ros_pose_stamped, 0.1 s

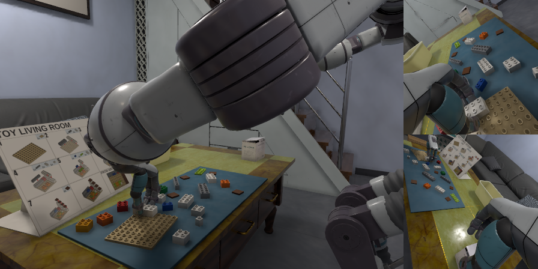R 542 -458 276, 0 0 -100, 70 71 0, 50, tips 22 23 153, 30 93 155, 6 93 154. L 641 360 41, 2 -2 -100, -27 96 -2, 27, tips 22 -34 153, 33 -82 154, 9 -82 154. Camera 105 865 369, 55 -82 -16, -83 -56 1
right_pose: {position: {x: 0.5424, y: -0.4585, z: 0.2764}, orientation: {x: 0.380, y: 0.925, z: 0.001, w: 0.001}}
right_gripper: {position: 0.0499}
right_thumb: {thumb_x: 0.0217, thumb_y: 0.0227, thumb_z: 0.1531}
right_index: {index_x: 0.0298, index_y: 0.0930, index_z: 0.1548}
right_middle: {middle_x: 0.0059, middle_y: 0.0930, middle_z: 0.1544}
left_pose: {position: {x: 0.6411, y: 0.3604, z: 0.0407}, orientation: {x: -0.138, y: 0.990, z: -0.012, w: 0.007}}
left_gripper: {position: 0.0274}
left_thumb: {thumb_x: 0.0217, thumb_y: -0.0342, thumb_z: 0.1527}
left_index: {index_x: 0.0332, index_y: -0.0821, index_z: 0.1541}
left_middle: {middle_x: 0.0090, middle_y: -0.0818, middle_z: 0.1542}

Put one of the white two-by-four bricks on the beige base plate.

right_pose: {position: {x: 0.5426, y: -0.4583, z: 0.2762}, orientation: {x: 0.380, y: 0.925, z: 0.001, w: 0.001}}
right_gripper: {position: 0.0496}
right_thumb: {thumb_x: 0.0217, thumb_y: 0.0230, thumb_z: 0.1531}
right_index: {index_x: 0.0298, index_y: 0.0932, index_z: 0.1549}
right_middle: {middle_x: 0.0058, middle_y: 0.0929, middle_z: 0.1544}
left_pose: {position: {x: 0.6408, y: 0.3584, z: 0.0387}, orientation: {x: -0.138, y: 0.990, z: -0.011, w: 0.006}}
left_gripper: {position: 0.0129}
left_thumb: {thumb_x: 0.0223, thumb_y: -0.0415, thumb_z: 0.1513}
left_index: {index_x: 0.0327, index_y: -0.0784, index_z: 0.1532}
left_middle: {middle_x: 0.0089, middle_y: -0.0782, middle_z: 0.1532}
